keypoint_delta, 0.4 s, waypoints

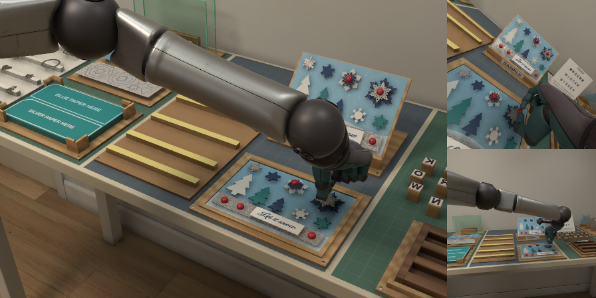R 167 617 743, 3 100 5, 54 -6 84, 2, tips 18 34 106, 19 56 108, 6 45 65, -10 42 58, -21 41 53. Base. Camera 644, -1 58 81, 100 2 0

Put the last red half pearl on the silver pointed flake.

R500507500501500503497501496t500503498i501497498m500500500r500500501l500500500 B499500500
